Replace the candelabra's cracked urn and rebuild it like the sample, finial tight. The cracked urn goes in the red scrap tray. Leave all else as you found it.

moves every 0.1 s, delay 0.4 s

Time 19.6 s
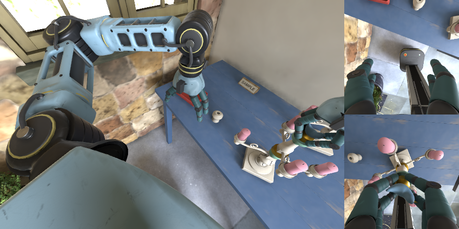C555 R596585294500600500562500421012t518487631i519514631m481515631r481487631e605515219 L510585321500600500580500439112t519566631i519434631m481434631r481566631e436542335

Rr500510495
R499498499t500507497
Rm500491496
hold
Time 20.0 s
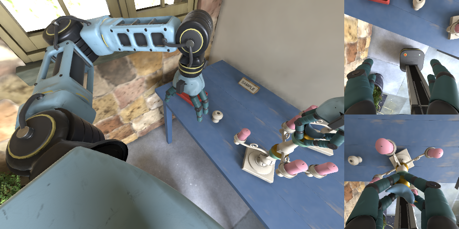C555 R595585294500600500558500418007t518489630i519512631m481511630r481491630e605515219 L510585321500600500580500439112t519566631i519434631m481434631r481566631e436542335

hold
R499498499501476500500
R499498499501452499500t500508497i500486493m500489495r500511495e504507500
R499498499500433499500t500509496i500483492m500487494r500513494
R500498499500427499500t500510496i500481491m500485493r500515493
R499498499500425500500t500510495i500480490r500516492e506512501
R499498500500425500500
R499497500500425500500
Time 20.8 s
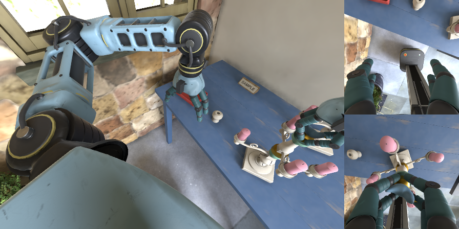C555 R595585294500600500567500426006t519490630i519512631m481511630r481491629e605516218 L510585321500600500580500439112t519566631i519434631m481434631r481566631e436542335

R499497500500424500500e505510501
R498497500500424500500
R498497500500424500500t499510496r500512494
R498497500500424500500e503509502
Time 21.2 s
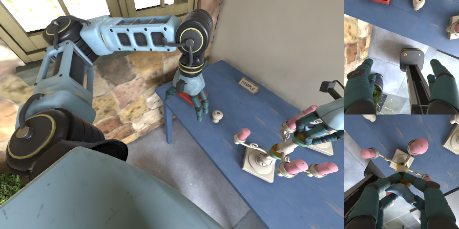C554 R596585294500600500600500509005t519491629i519512630m481509629r481492629e607520218 L510585321500600500580500439112t519566631i519434631m481434631r481566631e436542335

R498497500500424500500
R497497499500424500500
R497497499500424500500e502507502
R497497499500424499500
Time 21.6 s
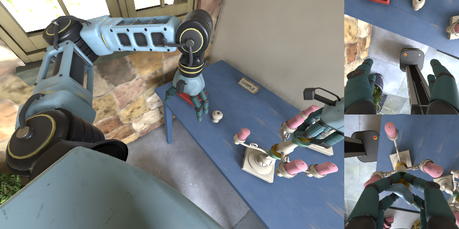C554 R596585294500600500558500581005t520491629i519512630m481508629r481494629e609524218 L510585321500600500580500439112t519566631i519434631m481434631r481566631e436542335

R497497499500424499500i501480490m501489494r501512494
R498497498500425499500e502508503
R498497498500425500500
R498497498500424499500e501506503
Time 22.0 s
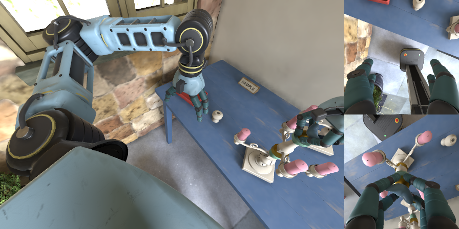C555 R596585294500600500476500597005t519490630i519511630m481508629r481494629e610527218 L510585321500600500580500439112t519566631i519434631m481434631r481566631e436541335

R498497498500424499500
R498497498500424499500e501505503
R499497498500424499500
R499497498500424500500
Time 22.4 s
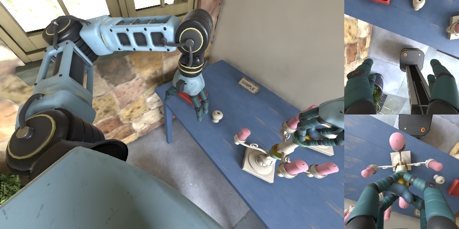C555 R596585294500600500411500545005t519490630i519511630m481508629r481494629e611529218 L510585321500600500580500439112t519566631i519434631m481434631r481566631e436541335

R499497498500424500500t499508496i501485492m501492496r501509495e501506502
R499497499500425500500t500503499i500495498m500497499r500503499
R499497499501428499500t500499500i500501500m500501500r500499500e500503502
R499497499501448499500t500497500i500503500m500503500r500497500
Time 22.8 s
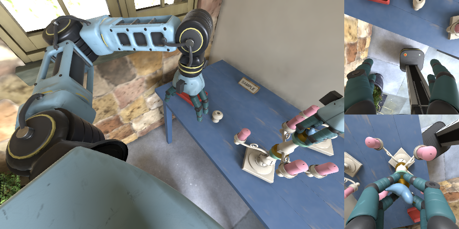C555 R595585294500600500408500462005t519490630i519511630m481508629r481494629e612532218 L510585321500600500580500439112t519566631i519434631m481434631r481566631e436542335

R500498499t500495500i500504500m500505500r500495500
R500498499500489500500t499491501i500506500m500510501r500490501
R500499499t499491501i500506500m500511501r500488501
Rt499495501i500503500m500508501r500489501
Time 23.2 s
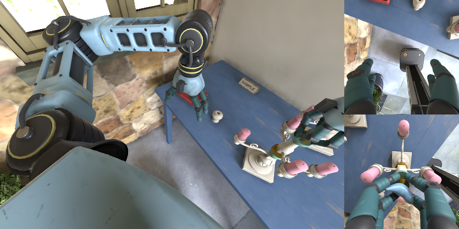C555 R595585294500600500468500405007t520490630i519513631m481509629r481493629e613534219 L510585321500600500580500439112t519566631i519434631m481434631r481566631e436542335

Rm500503501r500496501
hold
hold
R499500498500525500500r500501500
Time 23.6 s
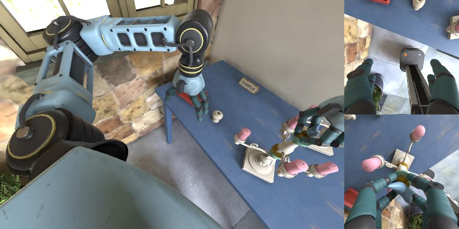C554 R596584294500600500493500400022t519481631i519519631m481517630r481483630e613534219 L510585321500600500580500439112t519566631i519434631m481434631r481566631e436542335

R499501499500549500500e499496500
R499501499500568500500
R500500499500573500500
R499500498500575500500e498494500
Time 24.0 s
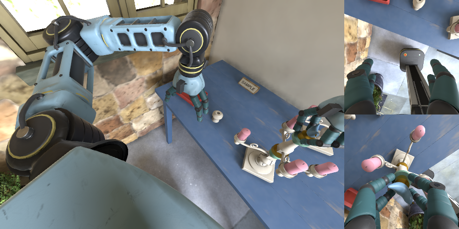C555 R596584294500600500492500400025t519479631i519520631m481521631r481479631e613534219 L510585321500600500580500439112t519566631i519434631m481434631r481566631e436542335

R500500498500576500500
R499500499500576500500e497492501
R500499499500576500500
R500499499500576500500e497492501
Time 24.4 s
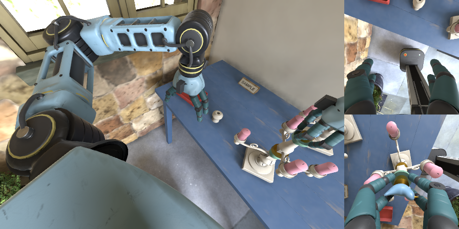C555 R596585294500600500428500431025t519479631i519520631m481520631r481479631e613533219 L510585321500600500580500439112t519566631i519434631m481434631r481566631e436542335

R500499499500576500500
R500499499501576500500e497491500
R499499499501576500500
R499500499501576501500
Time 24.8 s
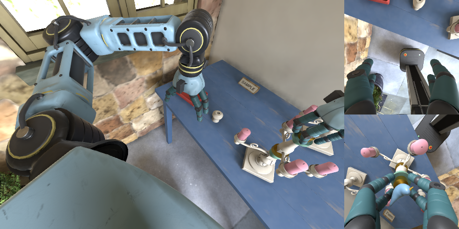C555 R596585294500600500400500510025t519479631i519520631m481520631r481479631e612530219 L510585321500600500580500439112t519566631i519434631m481434631r481566631e436542335

R499500499500575501500e497492501
R500500499500575501500
R500499499500576500500
R500499499500576500500e496491500
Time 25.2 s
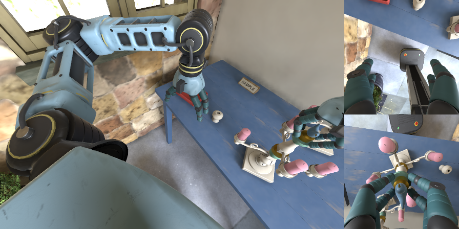C555 R596585294501600500443500582025t519479631i519520631m481520631r481479631e611528218 L510585321500600500580500439112t519566631i519434631m481434631r481566631e436542335

R499499498501576500500
R499499498501576500500e495489500
R499499498500576500500
R500499499500576500500e494489502
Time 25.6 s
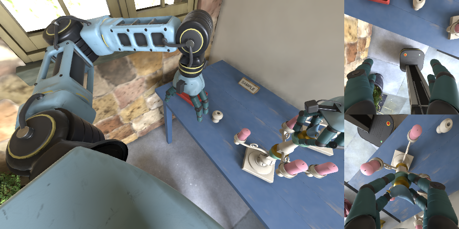C555 R596585294500600500514500599025t519479631i519520631m481520631r481479631e610526218 L510585321500600500580500439112t519566631i519434631m481434631r481566631e436542335

R500500499500576500500
R500499499501575500500e493487502
R499500499501575500500t500506500i500495500m500495500r500506500
R499499499501576500500r500510500
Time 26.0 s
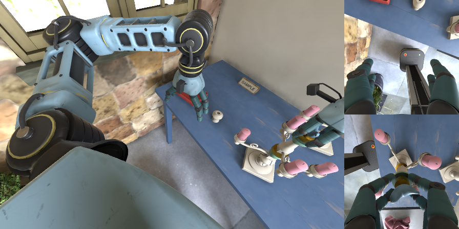C554 R596585294500600500585500553025t519479631i519520631m481520631r481479631e609522218 L510585321500600500580500439112t519566631i519434631m481434631r481566631e436542335

R499499499500572500500t500506500i500495500m500495500r500505500e492488503
R500499499500552500500t500506500i500495500m500495500r500505500
R500499499500529500500i500495500m500495500r500503500
Rt500502499i500498499m500497499r500503499
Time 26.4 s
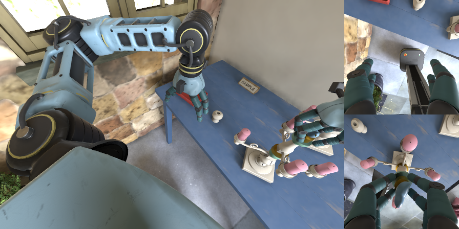C555 R596585294500600500596500471023t519481631i519520631m481520631r481481631e607518218 L510585321500600500580500439112t519566631i519434631m481434631r481566631e436542335

Rt500504498i500492497m500493497r500508497
Rt500506497i500489495m500490495r500511495
Rt500506497i500488495m500490495r500512495
R499499499500487500500t500506497i500488494m500490495r500512494
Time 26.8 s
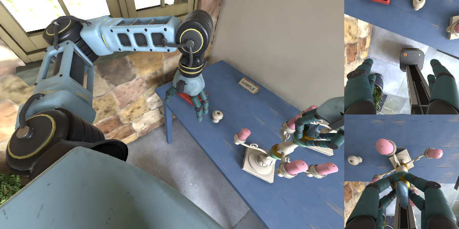C555 R596585294500600500557500418009t519489631i519514631m481513631r481488631e605515219 L510585321500600500580500439112t519566631i519434631m481434631r481566631e436542335

R499499499500464500500
R499498499500442500500t500506498i500487495m500490496r500513495e505510500
R499498499500430500500t499506498i500487495m500490496
R499498499500425500500t499507497i500485493m500488495r500513494
